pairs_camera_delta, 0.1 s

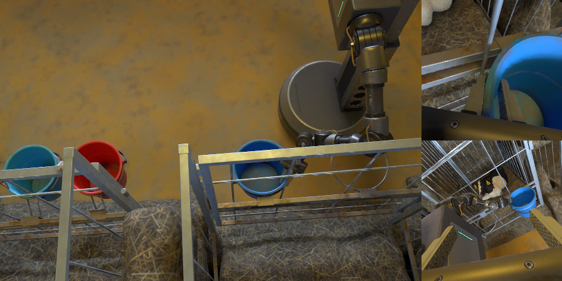R 307 -721 1578, 7 100 5, -93 4 37, 110. L 329 184 1910, -35 86 36, -86 -45 23, 21. Camera 2560, -7 -36 -93

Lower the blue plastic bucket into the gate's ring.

R: position x=-1 y=+2 z=+0 rotation rx=+0.1 ry=+0.0 rz=-0.1 | L: position x=+0 y=+1 z=+3 rotation rx=+0.3 ry=+0.0 rz=-0.5 grip=-21
